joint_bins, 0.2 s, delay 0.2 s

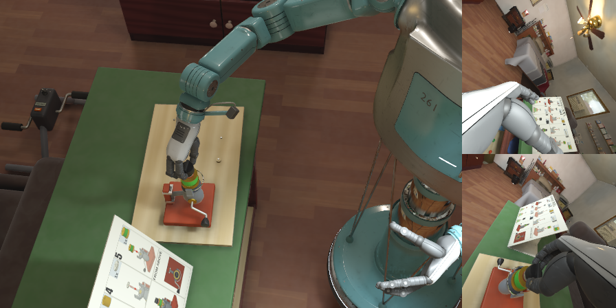R joints 35 51 -28 90 56 -62 1, 537 -361 1011, 0 0 -100, 96 28 0, 26, tips 15 26 124, 24 67 125, 7 67 125. L joints -29 3 -11 133 19 -17 91, 379 114 1091, 63 -76 17, -76 -54 37, 96, tips 15 12 123, 21 -106 124, 4 -106 125. Torso joints 431. Camera 854 301 2159, -31 -45 -84, -78 63 -6

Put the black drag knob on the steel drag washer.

125 126 129 135 108 124 157 31 128 128 128 128 128 128 128 128 128 128 128 128 128 128 128 128 255 128 128 128 128 128 128 128 128 128 128
